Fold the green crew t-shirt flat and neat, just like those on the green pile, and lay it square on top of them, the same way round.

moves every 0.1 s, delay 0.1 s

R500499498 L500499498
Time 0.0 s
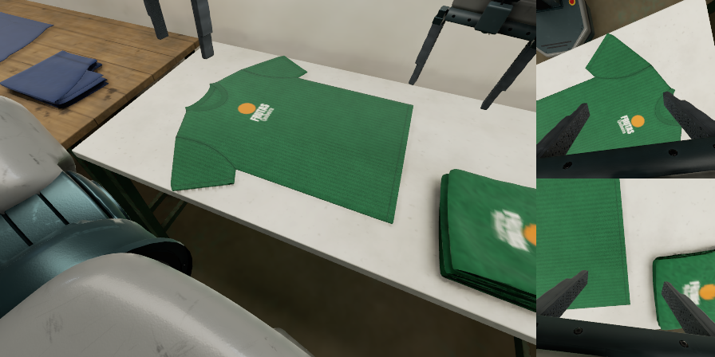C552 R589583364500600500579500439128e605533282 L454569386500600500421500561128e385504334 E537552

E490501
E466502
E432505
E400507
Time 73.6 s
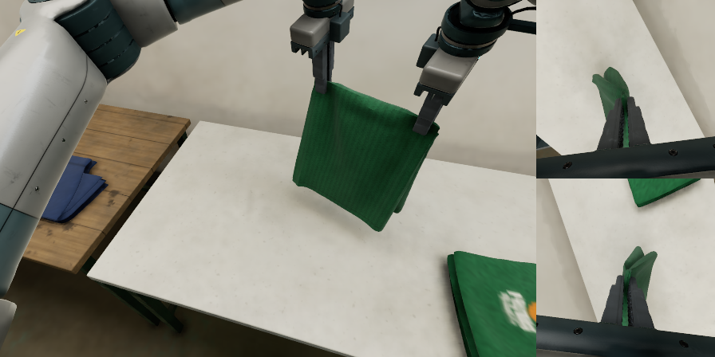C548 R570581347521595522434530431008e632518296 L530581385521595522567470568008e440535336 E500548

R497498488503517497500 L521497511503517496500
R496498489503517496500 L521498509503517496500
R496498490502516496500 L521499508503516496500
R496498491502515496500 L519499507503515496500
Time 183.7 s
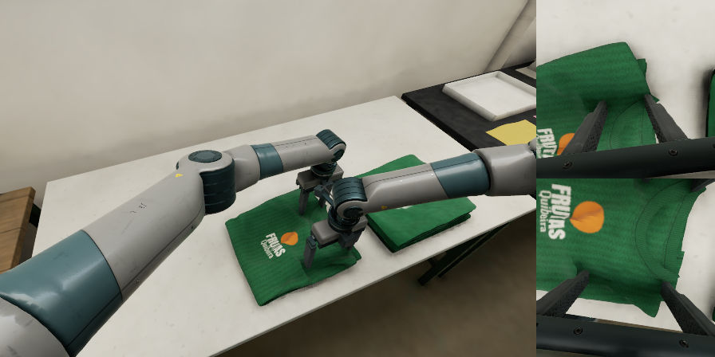C548 R540679331499600500592501539124e615575317 L533682374496600499592504539064e468594326 E500548

R507484503499500501500 L499483499
R512487507 L501483499
R517488511 L503484499
R522490513499500501500 L505484500
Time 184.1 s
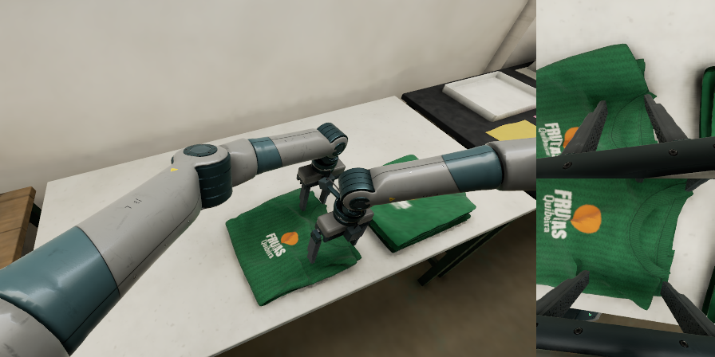C548 R543674333498600499592502539124e619572316 L533677374496600499592504539064e467591327 E500548

R524492514 L507486500500500499500
R523495513 L506488500
R518497511 L506491499
R511498507 L503494499
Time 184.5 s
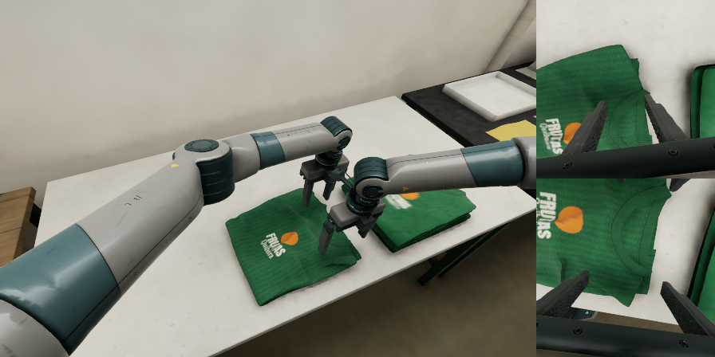C548 R550673338497600498592503539124e624569312 L536673375497600499592503539064e468589328 E500548

hold
hold
R500499499
hold
hold
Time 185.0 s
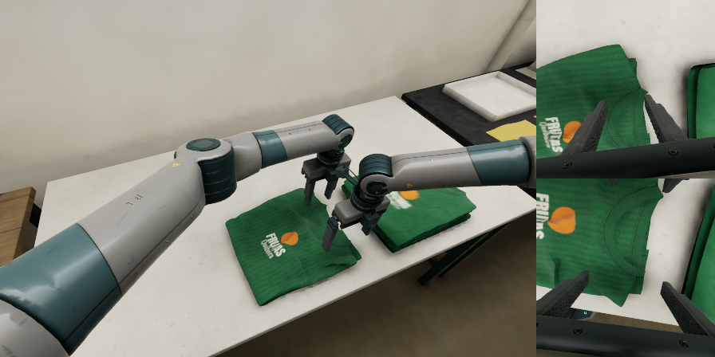C548 R552672339498600498592503539124e625569311 L536673375497600499592503539064e469589328 E500548

hold
R498499498 L497499498 B500499500
R496499498 L496499498 B501497500
R494499497 L494499497 B502496500
R492500497 L493499496 B502494500
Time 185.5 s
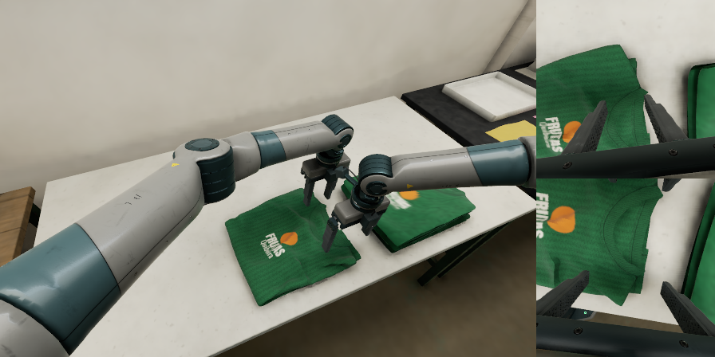C548 R551672338498600499592503539124e625569312 L536673375497600499592503539064e468589328 E500548

R491500496 L491499495 B503493500
R489499495 L489499494 B503492500
R487499495 L487499494 B504491500
R485499494e490500508 L485499494 B504489500
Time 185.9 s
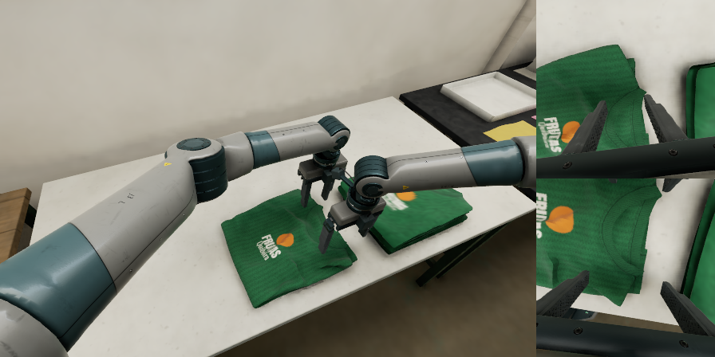C548 R548673337498600498592503539124e623570313 L533673373497600499592503539064e463590329 E500548

R484499493 L484499493 B504488500
R484499493 L483499493 B504488500
R482499492 L482499492 B505487500
R481499492 L480498492e478500504 B506486500
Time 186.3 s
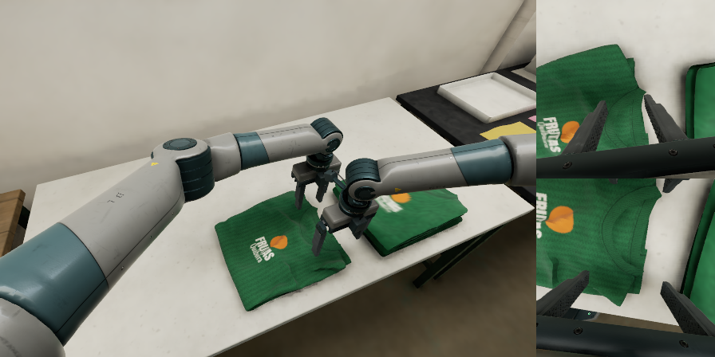C548 R543673335498600499592503539124e619570316 L528673371497600499592503539064e456591330 E500548

R480499492 L479499492e479499505 B506485500
R480499492 L479499492 B506485500
R479499491 L478499491 B506484500
R478499491 L479498490 B506484500
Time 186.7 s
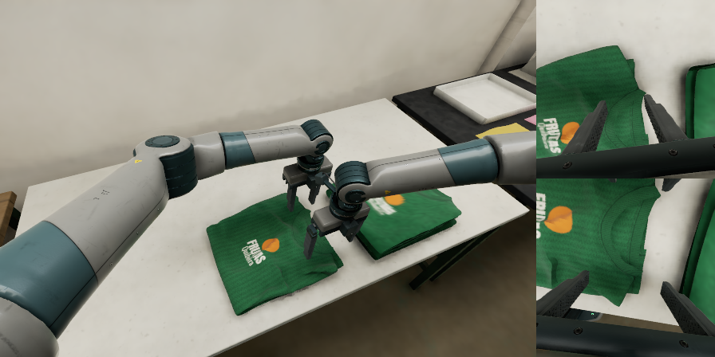C548 R537673333498600498592503539124e615571319 L521673369497600499592503539064e448590332 E500548

R478499491 L478499490 B506484500
R478499491 L478499491 B506485500
R478499491 L478499491 B506485500
R478499491 L478499491 B506485500
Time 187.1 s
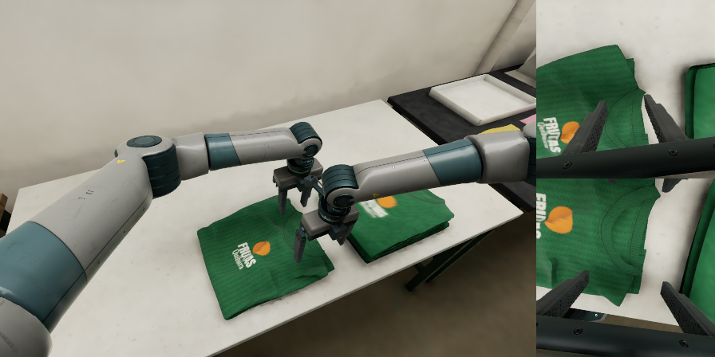C548 R530673330498600499592503539124e610573322 L514673366497600499592503539064e439591332 E500548

R479499491 L479499491 B505485500
R480499491 L481499491 B505485500
R481499492 L481499492 B505486500
R482499493 L482499492 B505487500
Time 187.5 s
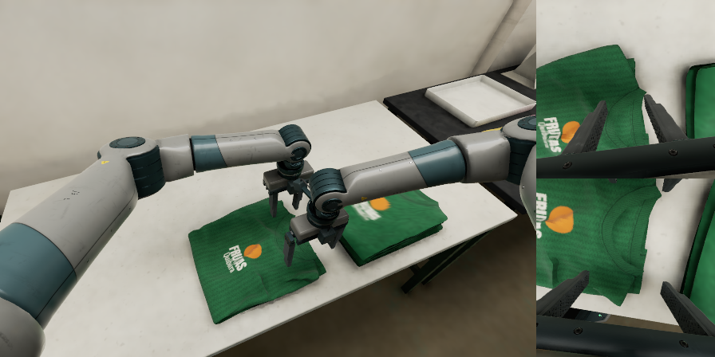C548 R524672328498600499592503539124e604575324 L508673364497600499592503539064e432592332 E500548

R483499493 L482500493 B505488500
R484499493 L484499493 B505489500
R485499494e487501506 L485499494 B504490500
R486499494e488499506 L487499494 B503491500
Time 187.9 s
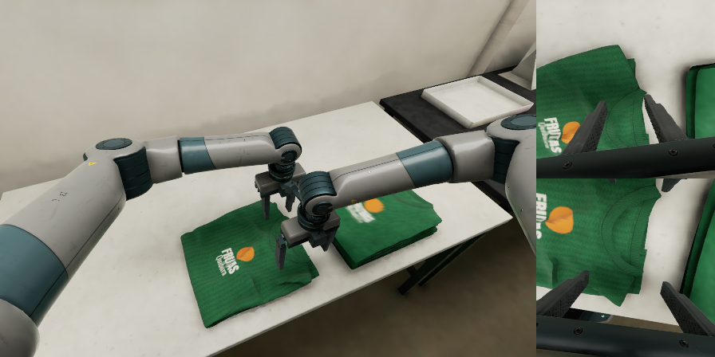C548 R519673326498600498592503539124e600576326 L503673362497600499592503539064e427592331 E500548

R489499495e491501504 L488499495 B503492500
R490499495e493502503 L490499495 B502494500
R492499496e494503502 L493499497 B502495500
R494499497e495501502 L494499497
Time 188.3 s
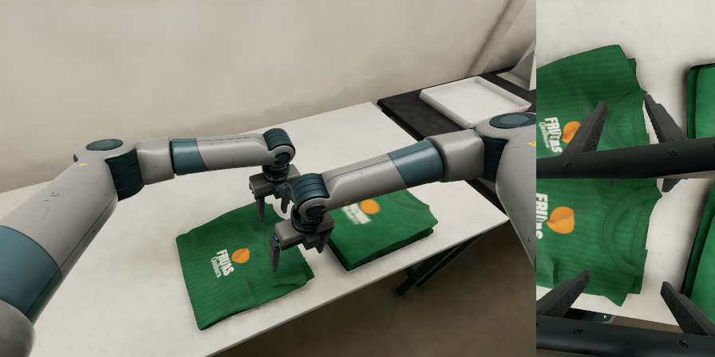C548 R516673325498600499592503539124e597576327 L500673361497600499592503539064e423592331 E500548

R496499498 B501498500
hold
hold
hold
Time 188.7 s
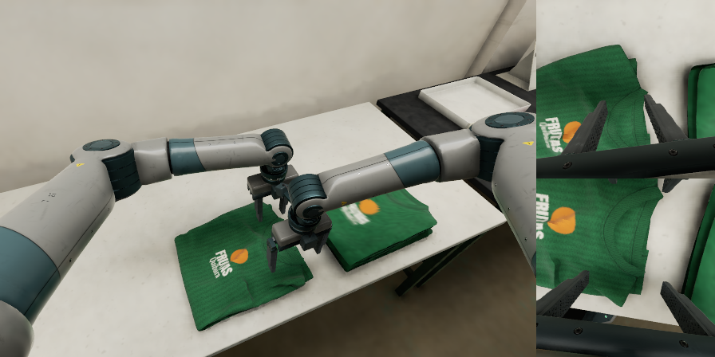C548 R515672325498600498592503539124e596576328 L499673360497600499592503539064e423592331 E500548

R500501500500500501460 L501501500500500500516
R500504502500500501460 L502503501500500501500
R501507504499500502461 L504507501499500502500
R501510505499500503500 L505510502499500503500
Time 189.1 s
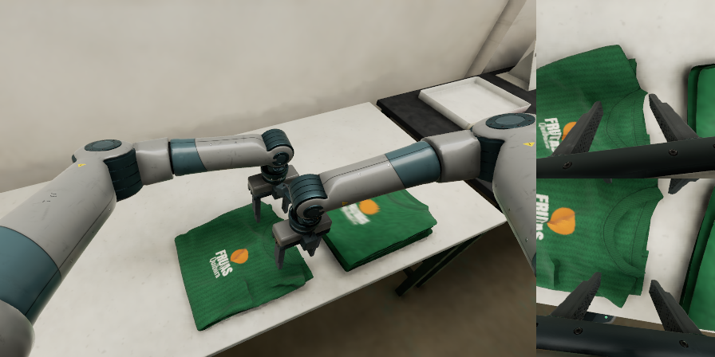C548 R515674325497600498592504539071e597577327 L500674361496600498592504539080e424592331 E500548

R501512505499500504500 L504512502499500503500
R500513503499500504500 L503512501499500503500
R500514502 L501513500
R499514500499500502500 L500514499
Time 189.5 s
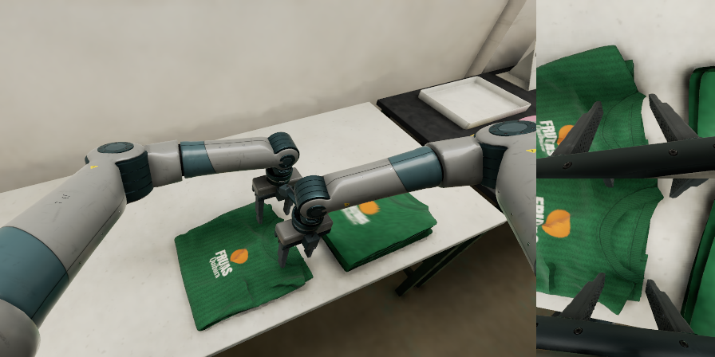C548 R515678327493600497592508539071e599580326 L501678362493600497592508539080e429594331 E500548

R499515499 L500514499
R499514499 L499514499500500501500
R500512499 L500511499
R500509499 L500509499
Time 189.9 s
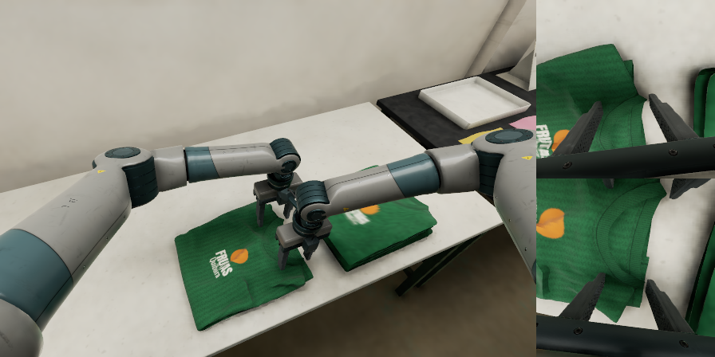C548 R515683327492600496592509539071e599583325 L501683362492600496592509539080e431597330 E500548

R500506499
hold
R499500499
hold
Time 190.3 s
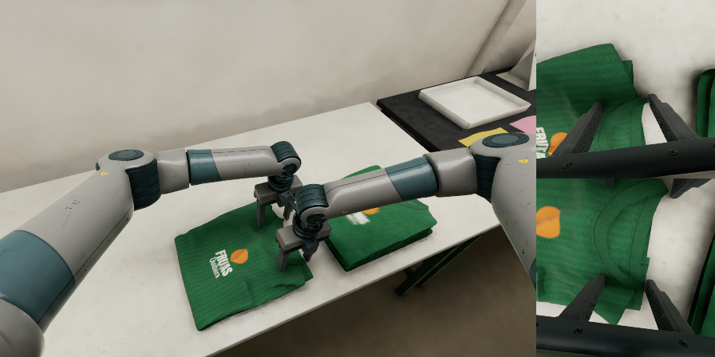C548 R515684327492600496592509539071e599584325 L501684362492600497592509539080e431597330 E500548

hold
R499500499 L499501499
R499502499 L499503499
R499504499 L499506499
R499505499 L499507498
R499505499 L499507498
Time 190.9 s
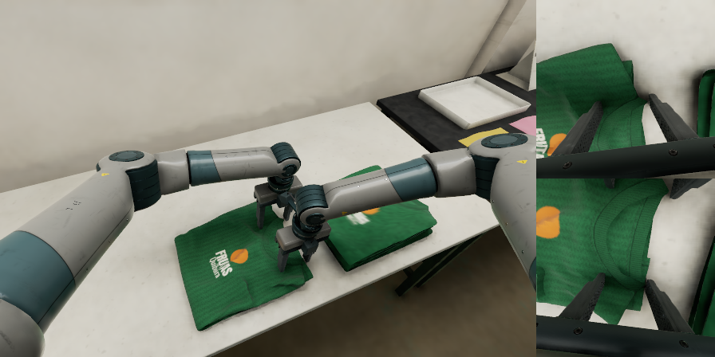C548 R515685327492600496592509539071e598585325 L501686362492600497592509539080e431598329 E500548

R499505498 L499507499
R499505498 L498508499
R499505498 L498508499
hold
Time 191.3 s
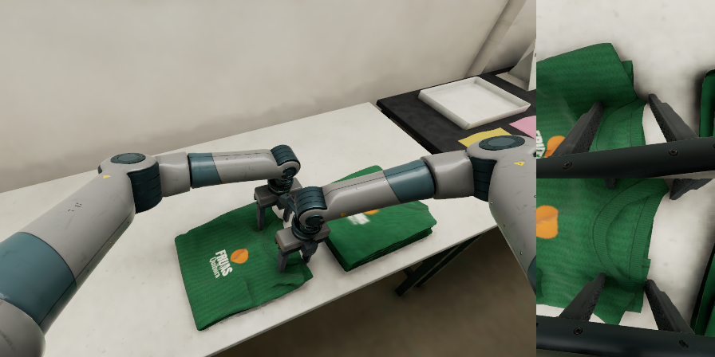C548 R515687328492600496592509539070e598586325 L501687362492600497592508539079e431599330 E500548

L498506499
R500504499
R500505499
L499505499
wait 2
R499504499
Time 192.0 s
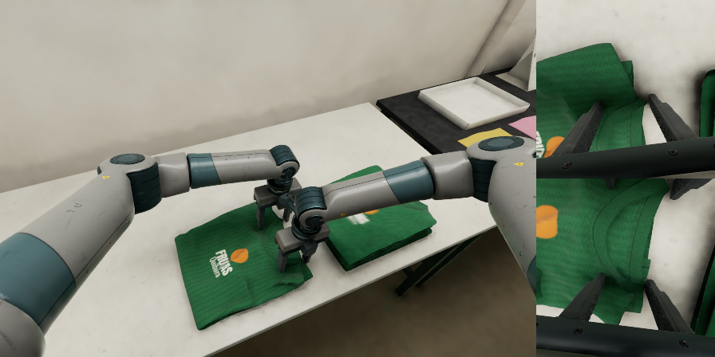C548 R515687328492600496592509539070e598586325 L501687363493600497592508539079e431599330 E500548

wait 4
R499504498500501501490 L497505498499500501490
R497505497500501502490 L495505497499500501490
R496504497499500502490 L493504496499500502490
R495504496499500502500 L491504495499500503490
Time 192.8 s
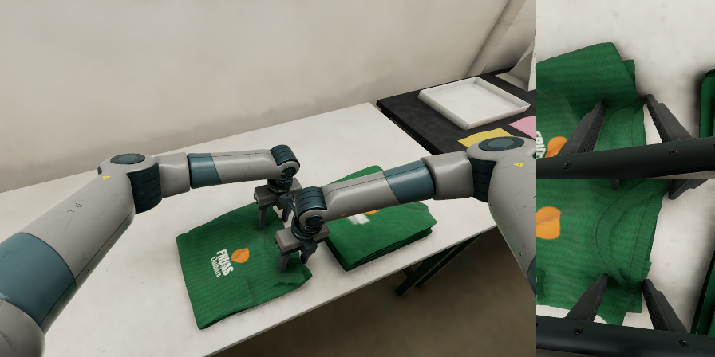C548 R514687327490599496592511539061e599586325 L501687362492600497592508539068e431599330 E500548

R495504496499500502500 L491505496
R496504497 L492505496499500502497
R497504497
hold
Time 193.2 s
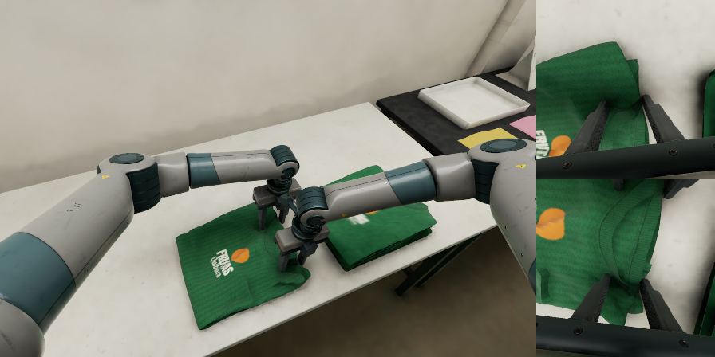C548 R513687327488599495591513539053e599587324 L499687362491600497592510539059e430599329 E500548

L494505497
hold
hold
R496504497499500501490 L493505497499500502490
R495504496499500502490 L491505496498500503490
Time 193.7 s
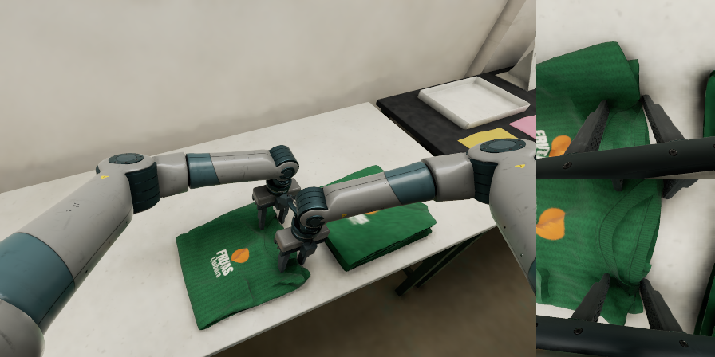C548 R513687327488599495591513539053e598587324 L499687362491600497592510539059e430599329 E500548

R493504495499500502490 L489506495498500504490
R494504496499500502490 L490505495498500505490
R495504496499500502500 L490506495498500505490
R497504498
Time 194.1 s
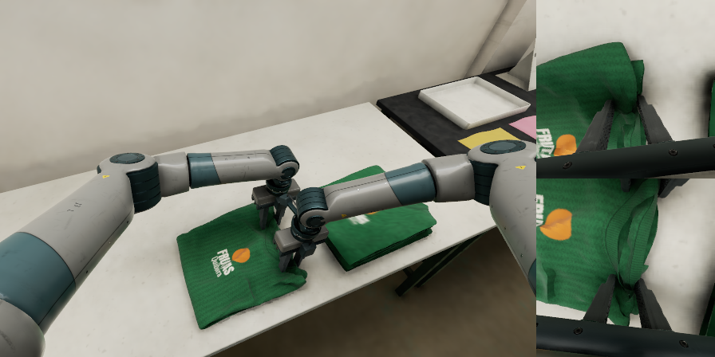C548 R511687326485599494591516539034e599587324 L498687361488599495591513538039e432599330 E500548

R498504498500500500503 L493506497
hold
hold
hold
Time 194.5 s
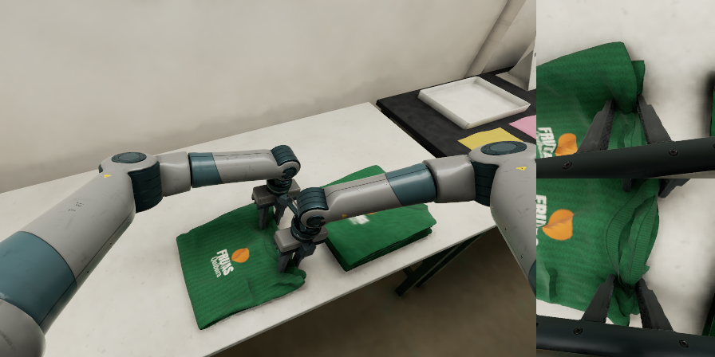C548 R511687326484599494591517539038e599588324 L498687361487599495591514538040e431599330 E500548

R499504498500500500497 L494506497499500502503
R499504498500500500490
R499504499500500500497
R501504499500501499508 L495506497499500502497
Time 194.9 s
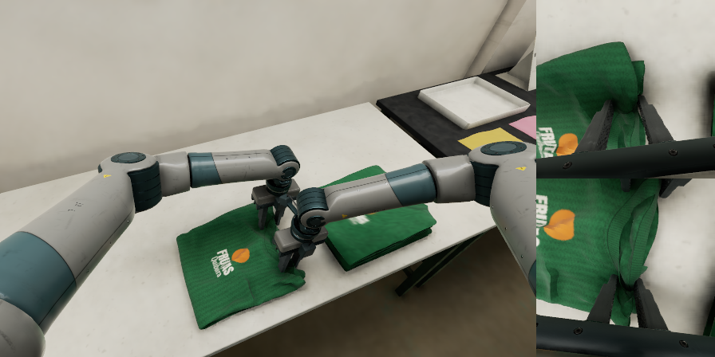C548 R511687326484598494590518539030e600588324 L498687361487599495591514538043e432599330 E500548

hold
hold
R501504499500500499500
hold
hold
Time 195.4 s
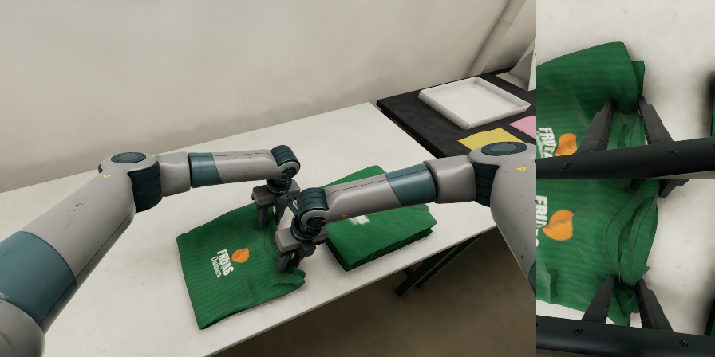C548 R511687326484598494591518538037e600588324 L498687361487599495591514538041e431599330 E500548

R501504499500500499490 L494506497499500502490
R499504499499500500490 L493505497498500503490
R498504498499500501494 L493504497498500504492
R497504498499500502500 L492504496498500505500
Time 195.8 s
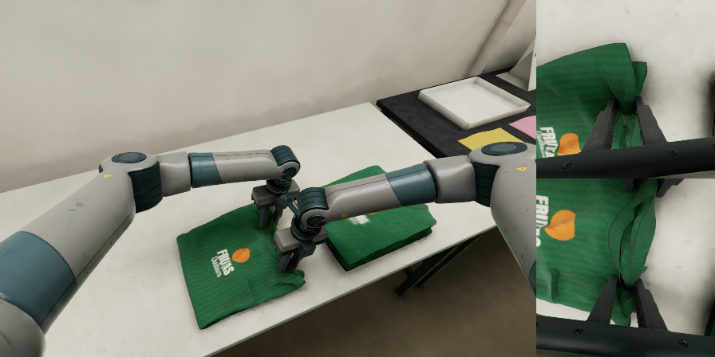C548 R510687326483598493590519539025e600588324 L497687360485599494591516538025e432599330 E500548

R497504498499500503500 L493504496498500505500
L493504497
R499499499500500500500 L499499499500500500500
hold
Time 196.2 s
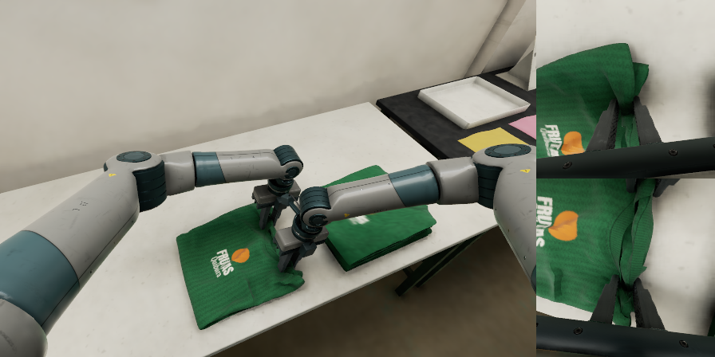C548 R509686325480598492590522539025e600588323 L496687360482598493590520538025e433598330 E500548

hold
R499501499
hold
hold
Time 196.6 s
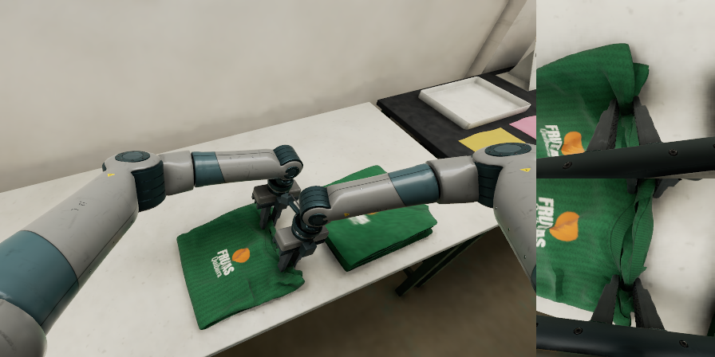C548 R510686325481598492590521539024e601588323 L496687360483598493591519538024e433598330 E500548

R500502499500500500490 L499501499500500500490
R498502498500500501490 L497502499499500501490
R497503497499500502491 L496504498499500503492
R496504497498500503492 L495504497498500504492
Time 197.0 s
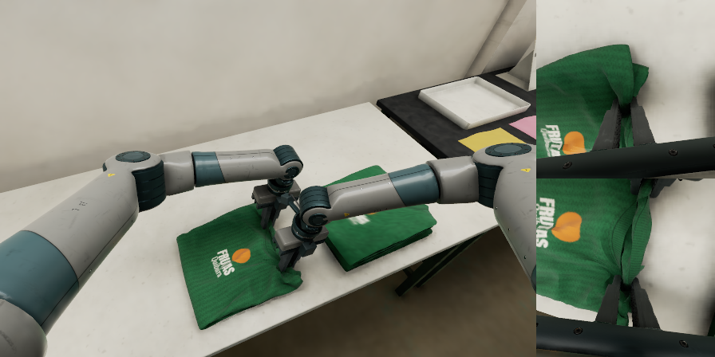C548 R509686325479598492589522539014e601588323 L496687360481598492590520538010e434598330 E500548

R496504497498500503493 L495504497499500504495
R497504498499500502493 L495504497499500503495
R498503498500500501494
R499503498500500500494
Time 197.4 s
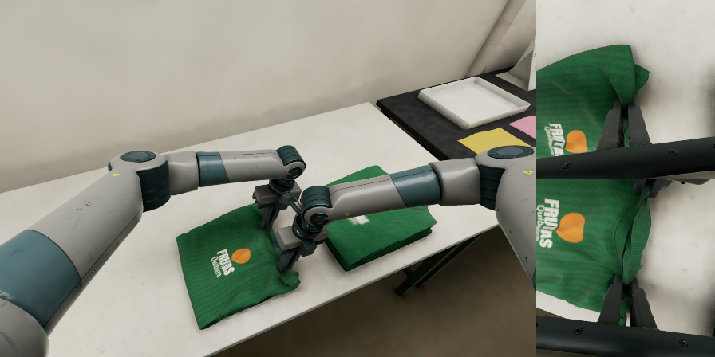C548 R508686325476597491589526539012e602589322 L495687360478597491590524537008e436598330 E500548

R499503498500500500494
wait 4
R499500498500501498500 L497500499
R499495498 L497495499500500499500
R499488498500501496500 L497488499500499498500
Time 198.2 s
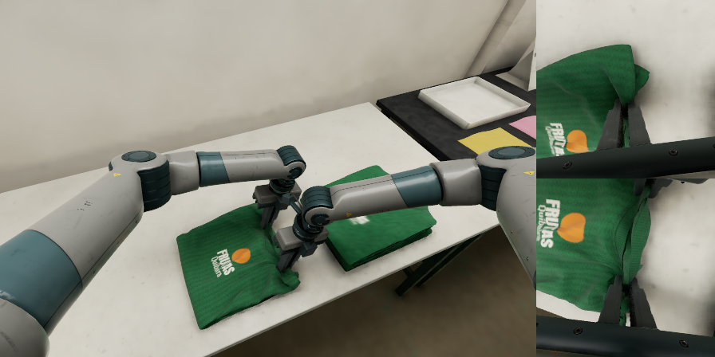C548 R508686325476597491589525538012e602588322 L495687360477597491590524537008e436598330 E500548

R499482498500501496500 L497480499500499497500
R499476498501501495500 L497474498501499497500
R498473498501500495500 L497470498501500496500
R497471497502500495500 L497469498502500496500
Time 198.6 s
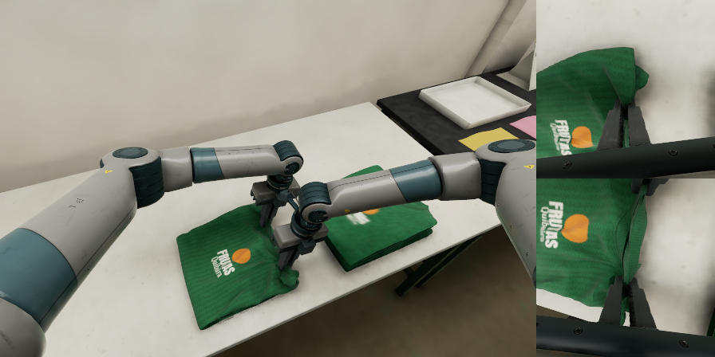C548 R508680324481598492590521537011e600584324 L494681359481598492590521538008e431595331 E500548

R497471497502500494500 L497470498502500495500
R497471498502500494500 L496470498502500495500
R496471498502500494500 L496470498502500495500
R495471497502500494500 L495470498502500495500
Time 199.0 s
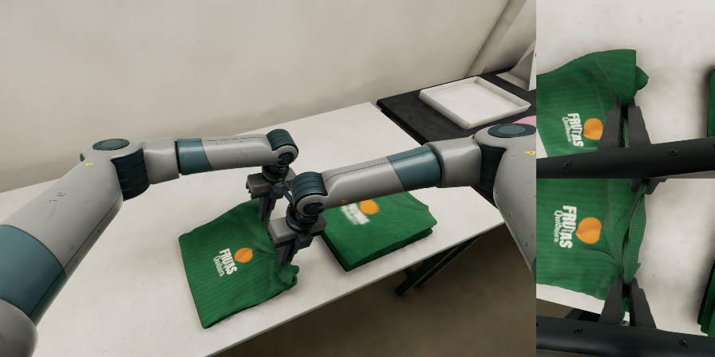C548 R507671324487599494591515538011e597578327 L493671359486599494591515538008e424591332 E500548

R494471497502500495500 L495470497502500495500
R493472497502500495500 L493471497502500495500
R493474497502500495500 L494473497502500495500
R495479497 L494478497501500496500
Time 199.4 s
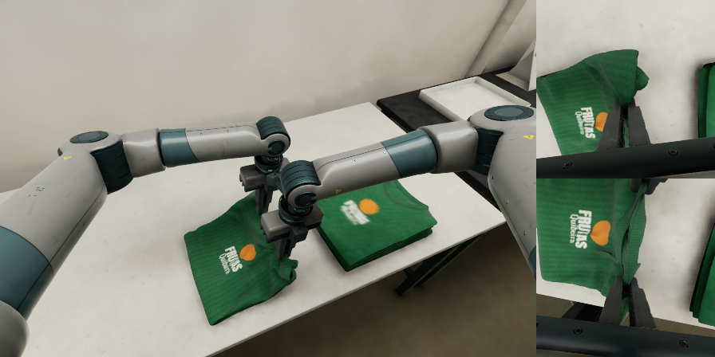C548 R506662323492600496592509538011e592572330 L492662358491600497592509539008e417587332 E500548

R496484498501499496500 L496484497501500497500
R498490498 L497490498
hold
hold
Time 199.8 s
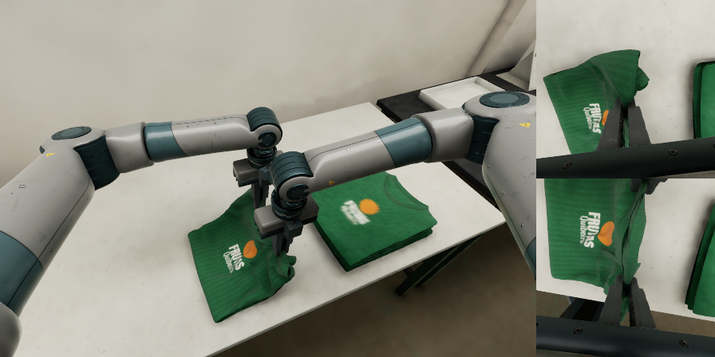C548 R505657323496600497592505539011e589569332 L491657358495600498592506539008e414585332 E500548

R500498499501500500500 L500498499
hold
R500499499 L500499499500500499500
hold
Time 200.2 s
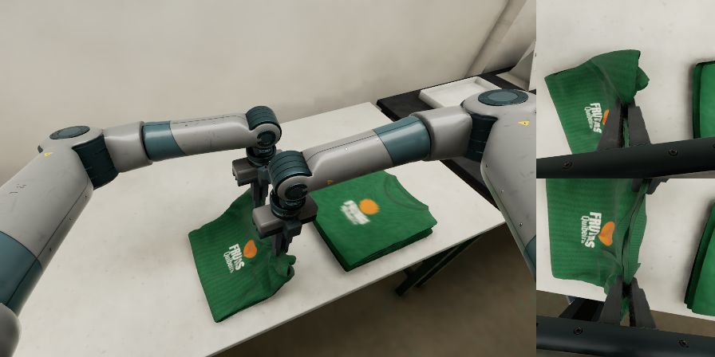C548 R504656323496600497592505539011e589568332 L490656358495600498592506539008e414585332 E500548

hold
hold
R499495499 L499495498
R498491498e497491502 L498491498
